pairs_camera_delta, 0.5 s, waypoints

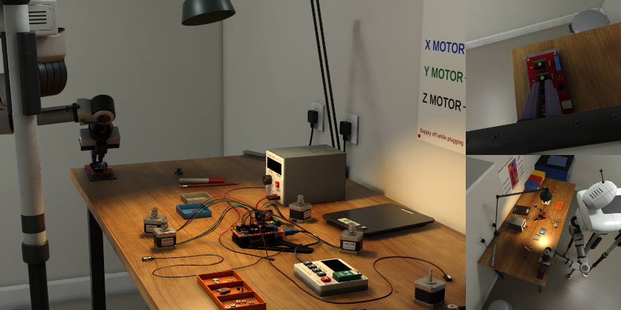R -404 11 2279, -20 61 76, 94 -8 32, 8. Base. Camera 548, 0 -98 -21

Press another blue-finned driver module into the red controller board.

position x=+0 y=+8 z=+2 rotation rx=-0.1 ry=-0.3 rz=+0.1 grip=-8
